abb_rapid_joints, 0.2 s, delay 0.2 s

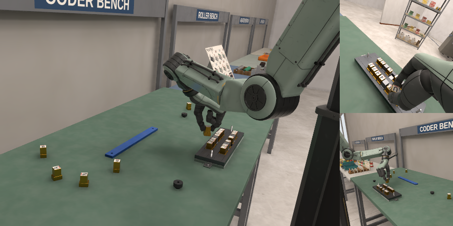R joints 90 17 79 -42 -106 120, -72 -490 951, -17 -18 -97, -83 55 5, 5, tips 20 39 148, 21 71 150, 9 54 75, -14 52 67. Torso joints 825. Base. Camera 661 256 1323, -57 -76 -31, -81 57 9
MoveAbsJ [90.0,17.5,78.7,-41.6,-105.6,120.0], vmax, fine, tool0;
g_MoveTo 4.7;
Set_thumb [19.7,38.8,148.1];
Set_index [21.2,71.3,150.2];
Set_middle [8.6,54.1,75.4];
Set_ring [-14.2,51.6,67.0];
Set_torso [825.2];
Set_base [0.0,0.0,0.0];

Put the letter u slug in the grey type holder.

MoveAbsJ [98.5,23.8,68.8,-38.8,-112.0,133.0], vmax, fine, tool0;
g_MoveTo 0.0;
Set_thumb [20.7,45.1,147.2];
Set_index [22.2,65.4,148.3];
Set_ring [-14.3,51.6,66.9];
Set_base [-0.1,0.0,0.0];
